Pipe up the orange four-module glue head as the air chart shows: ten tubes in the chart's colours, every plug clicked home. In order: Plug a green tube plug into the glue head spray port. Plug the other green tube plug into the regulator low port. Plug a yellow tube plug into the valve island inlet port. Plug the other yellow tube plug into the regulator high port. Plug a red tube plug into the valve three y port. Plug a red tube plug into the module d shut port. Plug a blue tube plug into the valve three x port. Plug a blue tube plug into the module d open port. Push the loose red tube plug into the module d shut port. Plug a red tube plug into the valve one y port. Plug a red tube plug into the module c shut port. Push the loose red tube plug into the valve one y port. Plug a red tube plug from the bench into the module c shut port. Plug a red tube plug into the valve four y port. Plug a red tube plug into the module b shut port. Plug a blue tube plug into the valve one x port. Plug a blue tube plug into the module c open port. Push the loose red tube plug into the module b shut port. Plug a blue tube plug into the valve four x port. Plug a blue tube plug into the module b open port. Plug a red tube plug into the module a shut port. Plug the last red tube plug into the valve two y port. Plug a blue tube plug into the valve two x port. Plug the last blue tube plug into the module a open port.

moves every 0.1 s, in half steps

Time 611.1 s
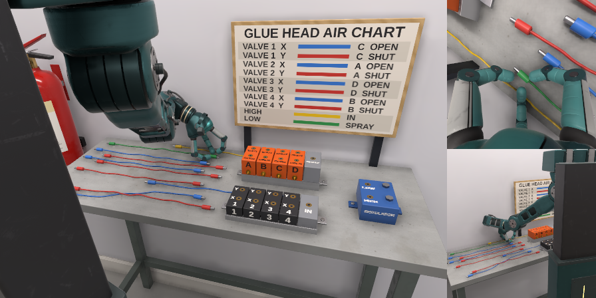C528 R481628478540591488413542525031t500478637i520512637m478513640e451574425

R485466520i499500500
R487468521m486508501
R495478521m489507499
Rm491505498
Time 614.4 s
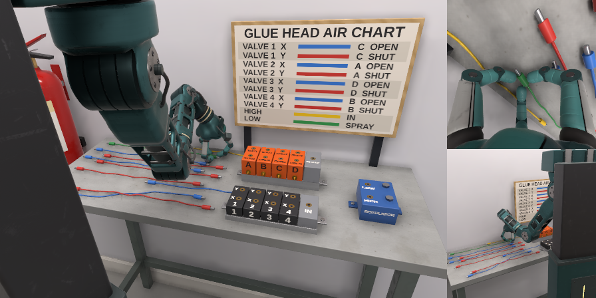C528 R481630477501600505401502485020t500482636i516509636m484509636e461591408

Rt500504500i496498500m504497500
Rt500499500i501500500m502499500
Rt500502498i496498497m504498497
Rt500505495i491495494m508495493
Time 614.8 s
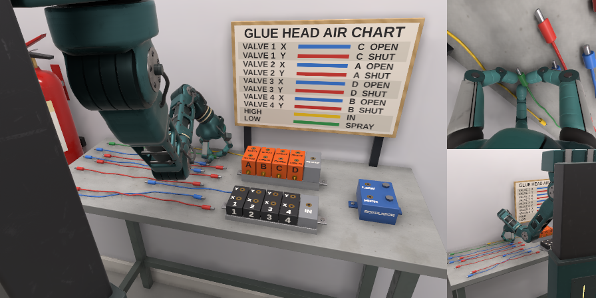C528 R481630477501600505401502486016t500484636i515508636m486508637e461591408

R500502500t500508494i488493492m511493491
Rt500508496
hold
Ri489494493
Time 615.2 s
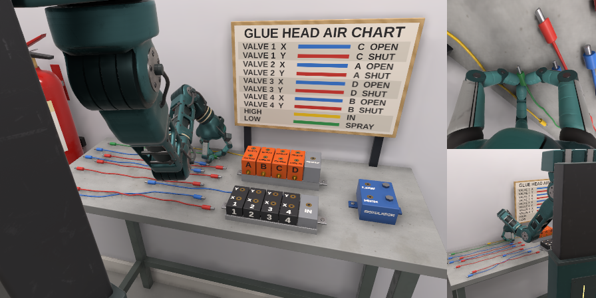C528 R481631477501600505401502486009t500488634i513507635m489506634e461591408

Rt500506496m509495494
hold
Ri488493493
hold
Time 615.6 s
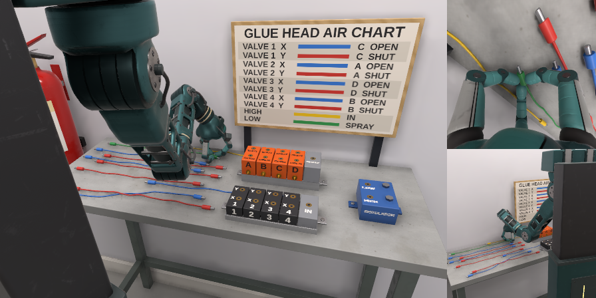C528 R481631477501600505401502486009t500488634i513507635m490506634e461591408

R500496500
R500490500498500501500
R495480489497492499500
R488470472500478500500
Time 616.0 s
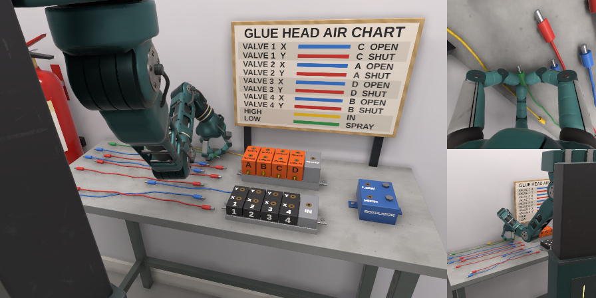C528 R481629477501600504401502484009t500488635i513507635m490506634e461591408

R480458449500458500500
R472448430500438500500
R465456420500426500500
R463476416498422501500
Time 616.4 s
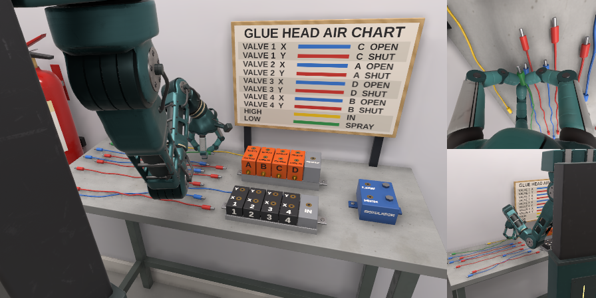C528 R475619464500600505415502447009t500488635i513507635m490506634e460599396

R463508421498422501500
R465536423498424501500
R468548432498436501500
R478544450499454503500
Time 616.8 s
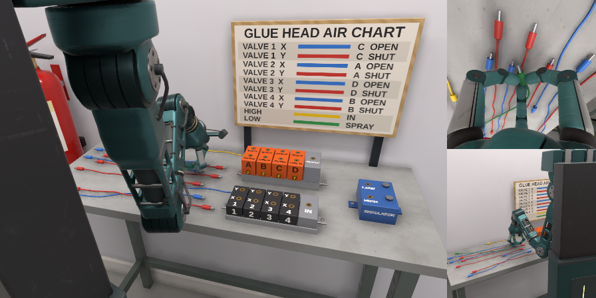C528 R468624448498600503454502411009t500488635i513507635m490506634e460606377

R488532472499474503500
R496522491t500507496m509495494
R500514500t500505497i490494494m508496495
Rt500500499i496498497m501499498
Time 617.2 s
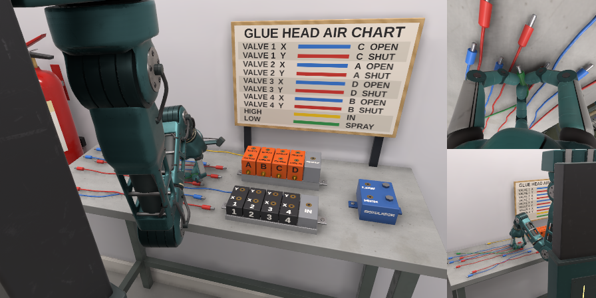C528 R466628445497600503464502407009t500488635i512507635m490506635e460607371

R499508498t500494501i503502500m495503501
Rt500492502i505503501m493504502
Rt500492502i506503502m492504503
Rt500496501m494504502
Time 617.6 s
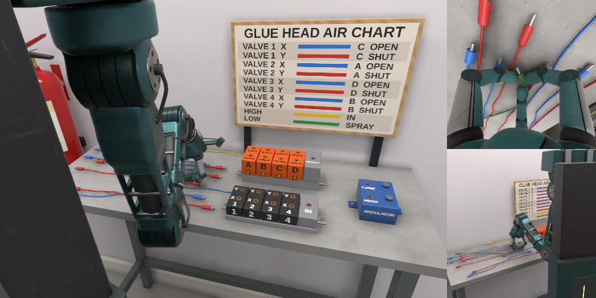C528 R466629445497600503464501407019t500480637i514508634m484509636e460607371

Rt500499500i506504503m497502501
Ri506503503m500500499
R502500499m501499499
R502492499i505503503
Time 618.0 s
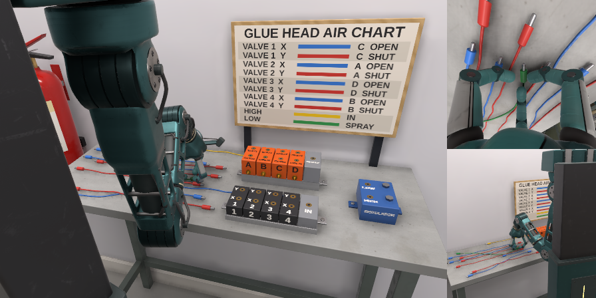C528 R466629444497600503464501407025t500479637i517510635m481511637e460607371

R500478500i504502503
R498466501i500500501
R498468501i497499499
hold
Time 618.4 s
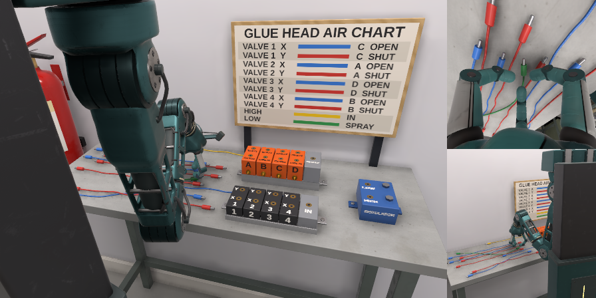C528 R466623444496600503464501407026t500479637i520512638m482510636e460607374

hold
hold
R502492499504512507500
R502486499511524517500
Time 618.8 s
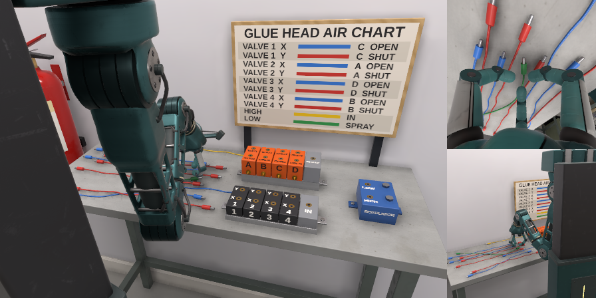C528 R466622444495600504461502408025t500479637i518511637m482510636e460607374

R503488498513542527500
R503492498515556536500
R504494495515564543500
R502494496515564543500
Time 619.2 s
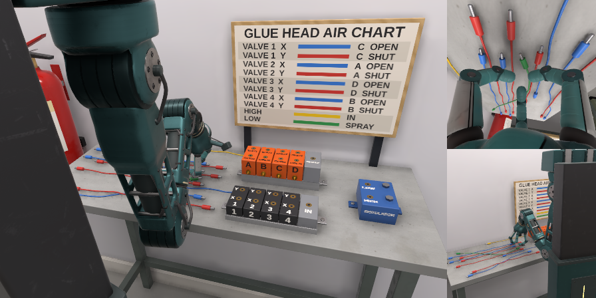C528 R466620444475595520431497428025t500479637i518511637m482510636e461607370

R502496496515564543500
R501496497515564543500
R501496497513564544500
R499496496513564544500
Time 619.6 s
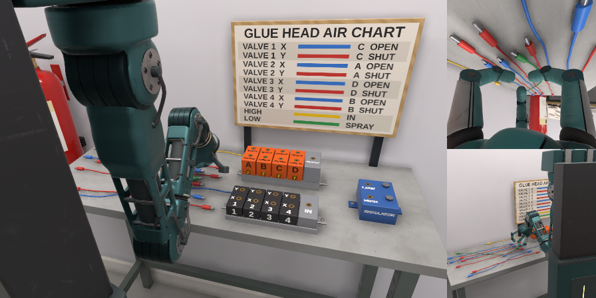C528 R466619444462581544409477464025t500479637i518511637m482510636e461608361

R498498497511564545500
R498496497511564545500
R498496497511562545500
R498496497511562545500
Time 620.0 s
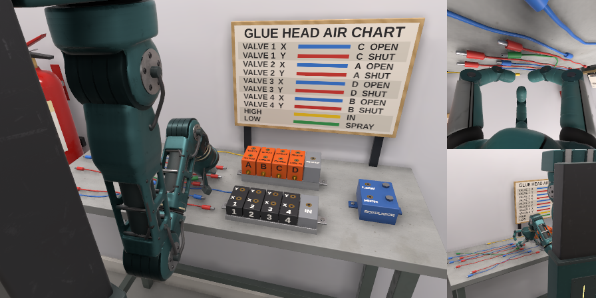C528 R466618444464564568414449503025t500479637i518511637m482510636e459608352

R496496498511562545500
R496496498511564545500
R496498498510562547500
R494498499510560547500
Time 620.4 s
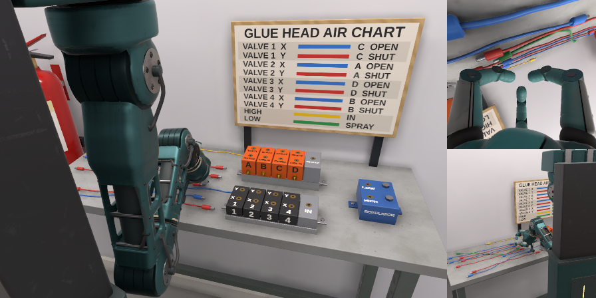C528 R465616444481548585443424531025t500479637i518511637m482510636e458607343

R494498499510560544500
R494496499509560542500
R496498498509558542500
R496498501510556544500
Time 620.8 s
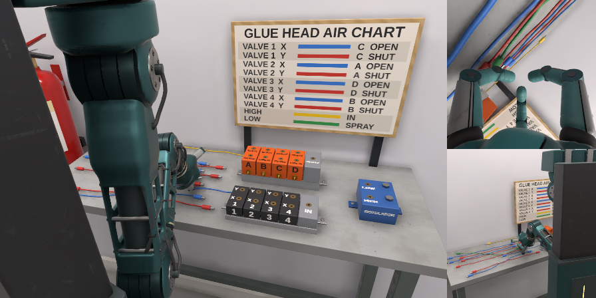C528 R465616444506540591485410540025t500479637i518511637m482510636e460607340

R496498501509556545500
R496498501509558545500
R496500501509560545500
R494500502509560545500
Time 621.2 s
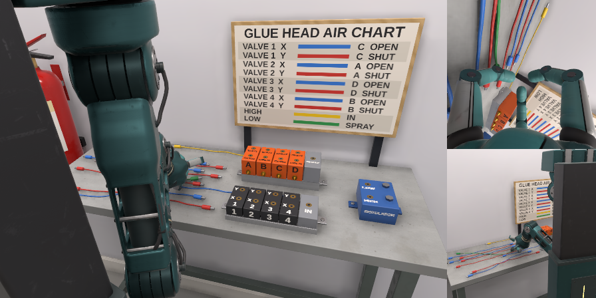C528 R464615444531540586530410531025t500479637i518511637m482510636e462607342

R496498501507562546500
R496498501507562546500
R497500502507564546500
R497500502508564548500
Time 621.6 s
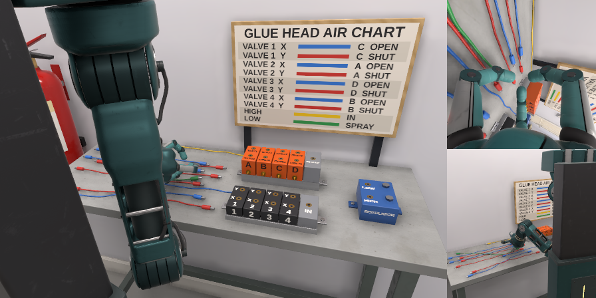C528 R464615444552549570566425504025t500479637i518511637m482510636e462608350

R497500502508564548500
R497500502507564546500
R498500504504564545500
R499500503504564545500
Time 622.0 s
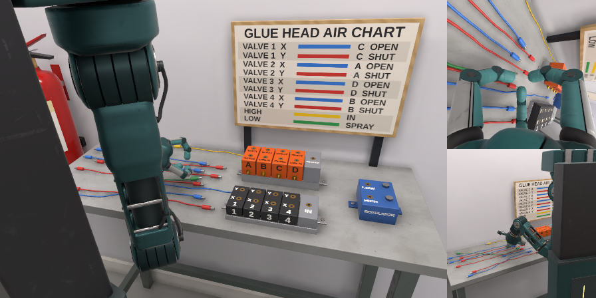C528 R463616444560566546580450467025t500479637i518511637m482510636e459608360

R501500502504564545500
R501500502506564544500
R499502503505564543500
R499508503502558539500
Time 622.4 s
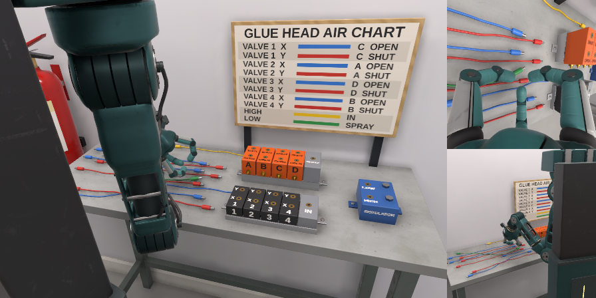C528 R463617444552583522568476430025t500479637i518511637m482510636e457607369

R500524500492538524500
R502540499485516506500
R500530500487502499500
hold
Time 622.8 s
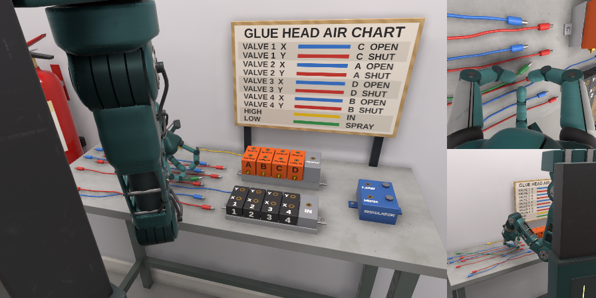C528 R463622443546588508557477421025t500479637i518511637m482510636e457607373

hold
hold
R511514502i498499499
R521528505499498498500t500503498i496497497m504498498
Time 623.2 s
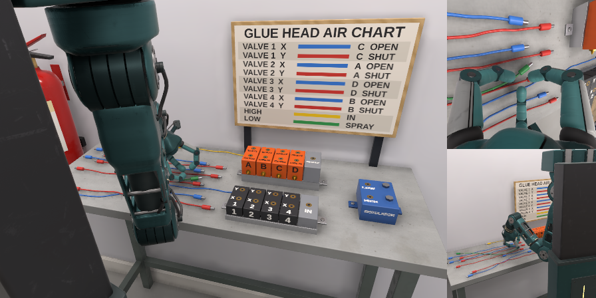C528 R464623443546589508557477421025t500479637i518510637m482510636e457607372

R522530504t500500499i499499499m501500500
R516524502t500502499i497498499m503498499
R510520500t500501501i500500501m500500501
R506518501t500501500i499499500m501499500
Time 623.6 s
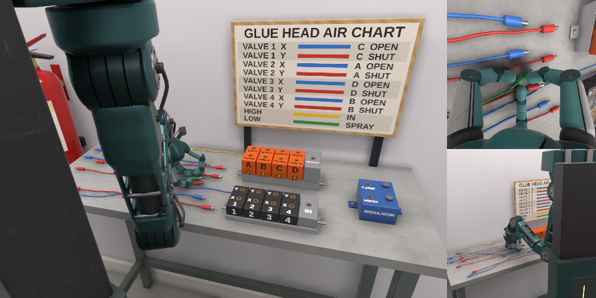C528 R467629444546588508558476422020t500481636i515509635m484509635e458607370

R503516501t500501501i499500501m501500501
R503518501t500505501i497498501m503498501
hold
Rt500505500i496498500m499501501
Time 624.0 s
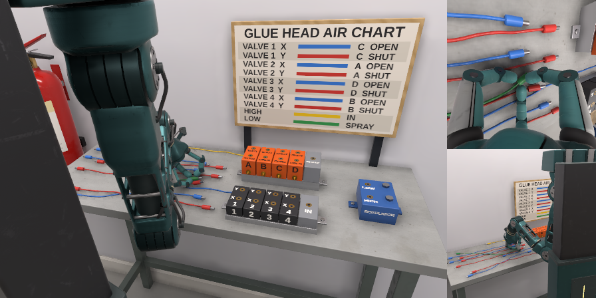C528 R467629444546589508558477422017t500483637i514508637m485509636e458607370

R504518499499500498500t500505500i495497500
Rt500505500
Rt500505500
Rt500500499
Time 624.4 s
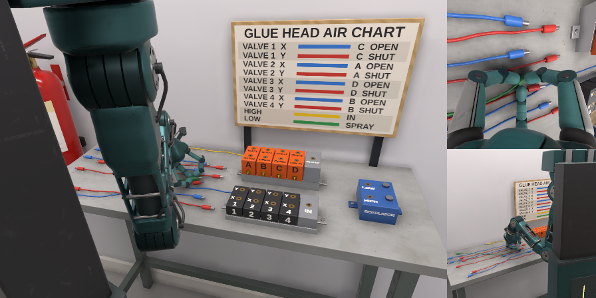C528 R467629444546588508558477422013t500488637i513507636m485509635e458607369

Rt500499499
Ri496498500
Rt500501499i499499500
Rt500503498i496498498m502499499
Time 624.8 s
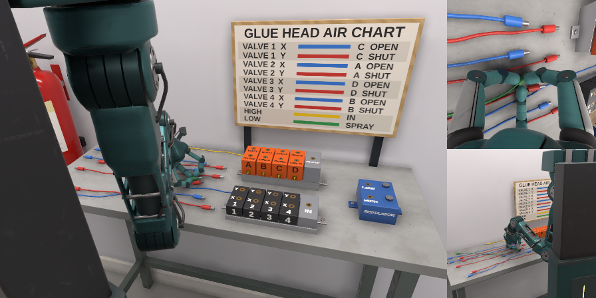C528 R467629444546588508558477422013t500487636i512507636m485509635e458607370

Rt500505497i494496496m505497497
Rm504497498
Ri495497498
hold
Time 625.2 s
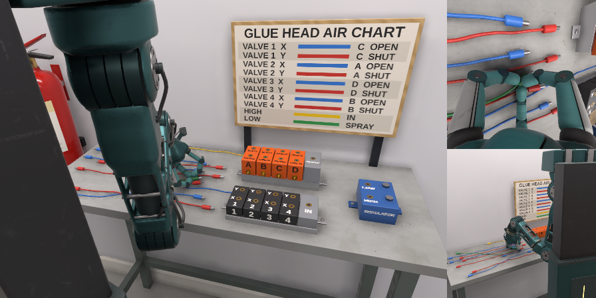C528 R467629444546589508558477422009t500488636i508504632m485509634e458607370

hold
R503510501t500504498i500500501m504498499
R503504501t500500499i503502502m502499500
R503502501t500492501i510506504m497502502
Rt500489502i512507504m496502502
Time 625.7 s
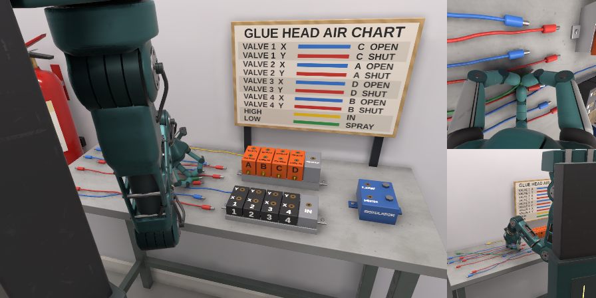C528 R467629444546589507558477422011t500487635i510506634m485509634e458608370

Rt500488501m495503502
Rt500491501i505503501m495503503
Rt500494500m495503503
R501504497m495503503
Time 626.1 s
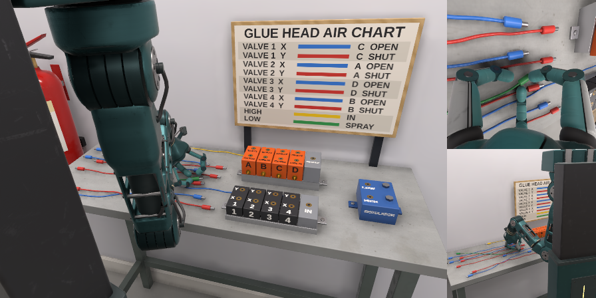C528 R467629444546588508558477422027t500476636i519511637m483510635e458607370

R493492497m495503503
R488480496m495503503
R483472497t500500501m496502502
R483470497t500503500m500500499
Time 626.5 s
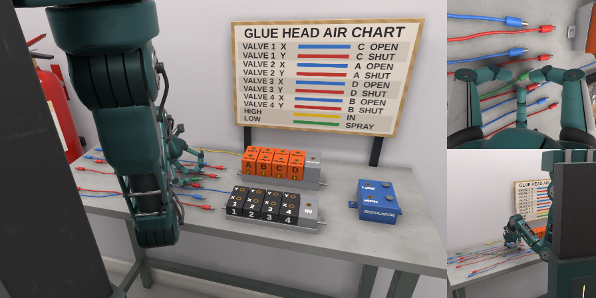C528 R466626444546588508558477422032t500474636i519511637m478512638e457607371

R489480498m502499499
hold
Rt500501500m502499499
hold
R500498500500498500500
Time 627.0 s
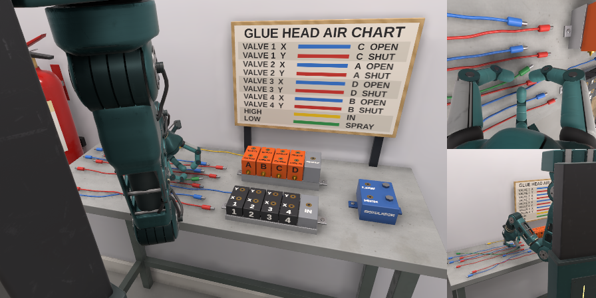C528 R464623444546588508558477422029t500477636i519511637m480512637e457607373

R500490500503488493500
R501480502506474484500
R501478502505456472500
R501480502503444462500
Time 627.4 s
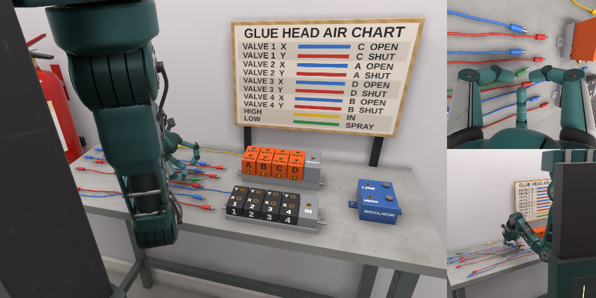C528 R464619444553583519568472433029t500477637i519511637m480511636e457607370

R502482503500438454500
R503482505499436452500
R504484507496436452500
R507486507495438450500
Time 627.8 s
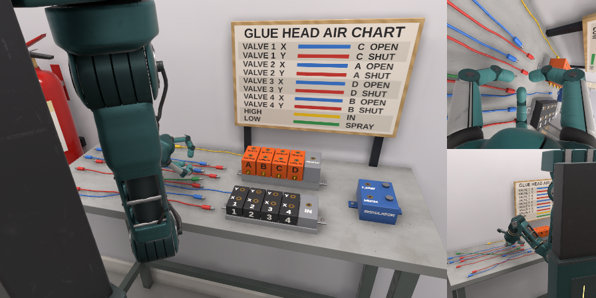C528 R465615446563563546578446467029t500477637i519511637m480511636e458608362

R507486507495440450500
R508486509492440450500
R509486510491442448500
R509486510490442446500
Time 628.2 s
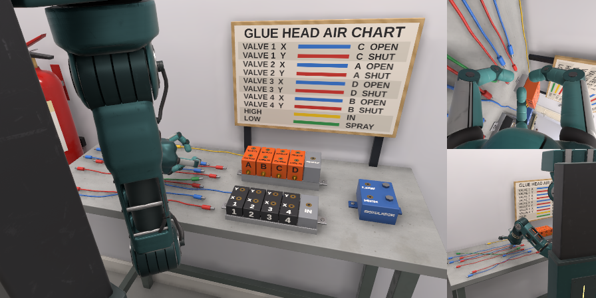C528 R467611448557543570560420501029t500477637i519511637m480511636e460608355

R510488508489442447500
R510490508486442447500
R512492507486444447500
R512492507485444445500
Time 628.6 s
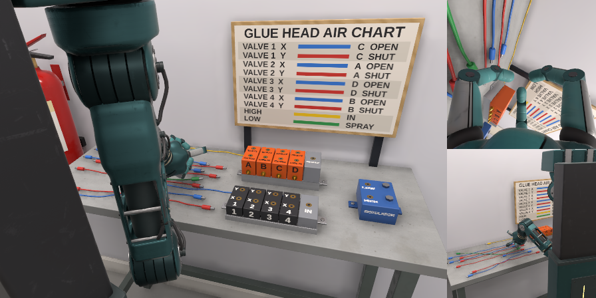C528 R468609450541533585526406524029t500477637i519511637m480511636e461608350

R511494502483446446500
R510496500481446447500
R509496499480446449500
R509498499477446448500
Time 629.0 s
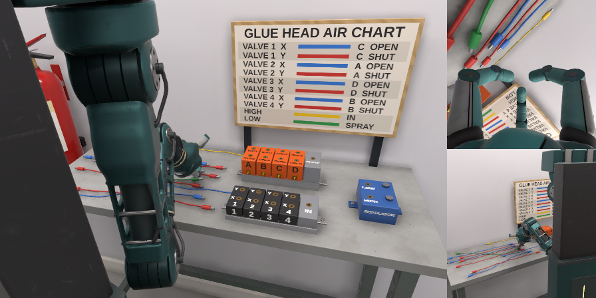C528 R470608451515534593472411536029t500477637i519511637m480511636e460608348

R508500497477448448500
R506502494475448449500t500497500i503502500m498501500
R505504489474446447500t500491500i508504500m493504500
R505506489472446449500m493504500
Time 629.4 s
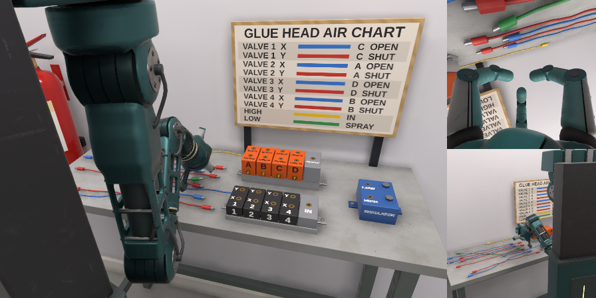C528 R471609449495548587430436531034t500474637i522513637m479512636e459608351

R503506491471446450500
R502508489469446451500
R501510487469446451500
R501512487468446452500
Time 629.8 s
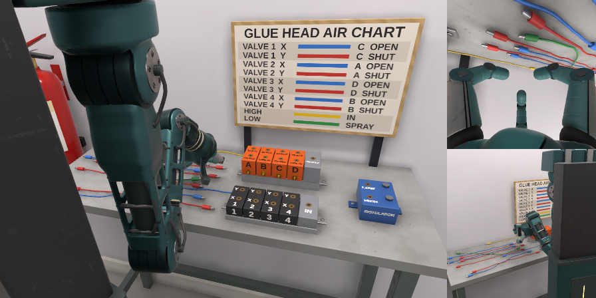C528 R472611447484569570405470508046t500468637i527516637m473515637e460608357

R498512487467444455500
R499514488465444456500
R498516489465444456500
R496516491463444455500
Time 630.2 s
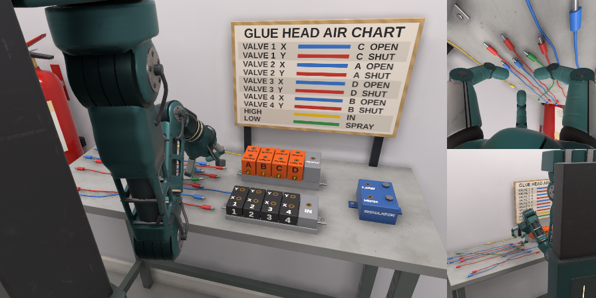C528 R471614443487588545404500472046t500468637i527516637m473515637e460608364

R497516492461446456500
R497516492460446459500
R497518495459446460500
R497518495460448462500
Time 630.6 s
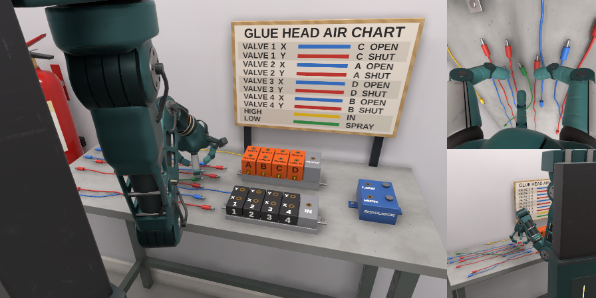C528 R471618441504599515425513435046t500468637i527516637m473515637e459607372

R498520497467460472500
R499520498474474484500
R500512500486488493500
R500504500
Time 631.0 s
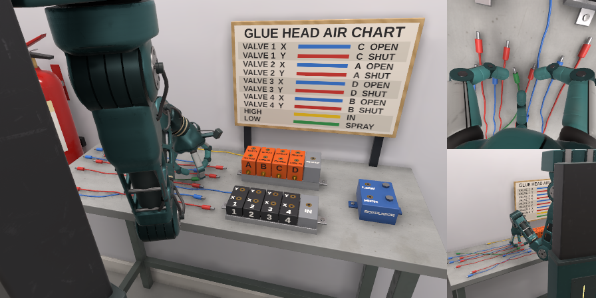C528 R471622440517599498442508419046t500468637i527516637m473515637e457606375

hold
R499500498500500500500
R500498500503500501500
R500490500512510507500
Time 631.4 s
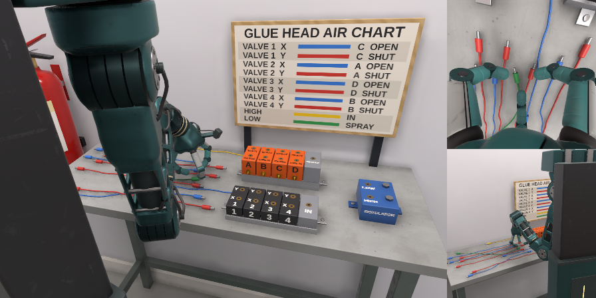C528 R471621440516599499442509419046t500468637i527516637m473515637e457607375

R503482501522522514500
R503478501534536525500
R504480502540548534500
R504482502541554540500
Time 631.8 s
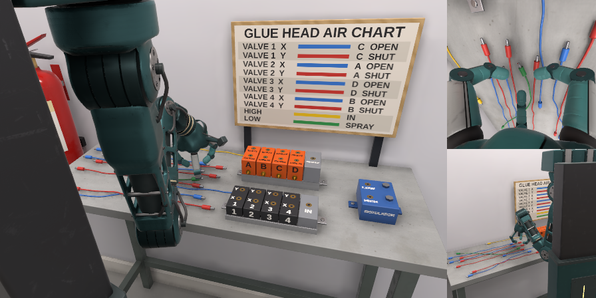C528 R471617441500598521419512442046t500468637i527516637m473515637e459607371

R503482505540556541500
R503482508540556541500
R502484511538556542500
R502486511537556545500
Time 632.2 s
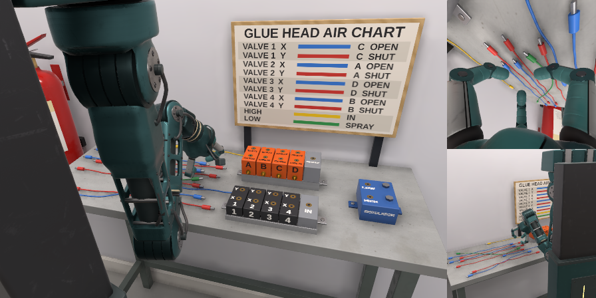C528 R471613444486585551402496480046t500468637i527516637m473515637e460608364

R501486512537556545500
R501486512536556546500
R499488513534556547500
R496490512532556548500
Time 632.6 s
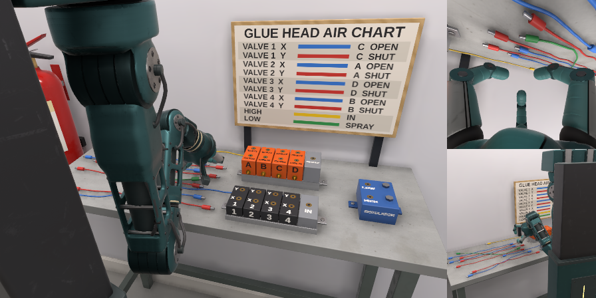C528 R471610447487564576408464515046t500468637i527516637m473515637e460608356

R496492512531554549500
R495494511531554549500
R495494511529554550500
R494496509529554550500
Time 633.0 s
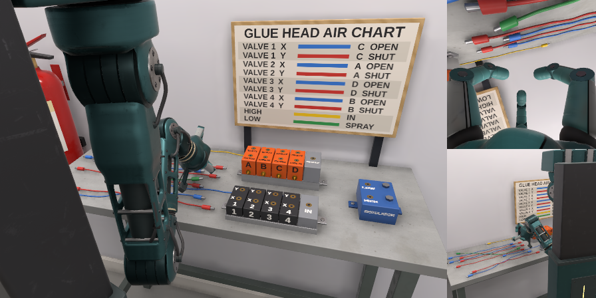C528 R471608450501543590437430534046t500468637i527516637m473515637e460608350

R493498507528554551500
R491500504525554551500
R491500504525552551500
R489504502523552552500
